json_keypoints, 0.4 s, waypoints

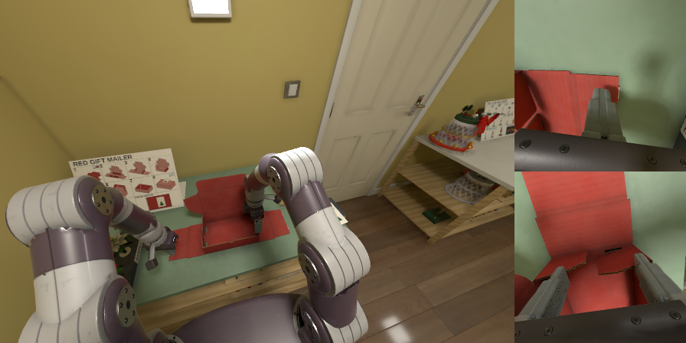R 432 -111 79, -2 0 -100, -100 0 2, 88. L 394 234 49, 8 -6 -100, 19 98 -4, 0. Base. Camera 22 -19 724, 73 -18 -66, -23 -97 0
{"right": {"points": [434.7, -110.6, 198.9, 485.7, -110.8, 77.7, 378.1, -110.7, 80.2]}, "left": {"points": [384.4, 241.1, 168.2, 395.7, 244.0, 48.3, 391.9, 224.3, 49.2]}, "base": [0.0, 0.0, 0.000]}

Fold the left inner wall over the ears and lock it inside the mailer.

{"right": {"points": [431.3, -110.5, 186.4, 484.3, -111.0, 65.9, 376.3, -110.0, 66.9]}, "left": {"points": [439.5, 274.5, 138.3, 445.0, 288.4, 18.8, 444.8, 268.4, 18.2]}}
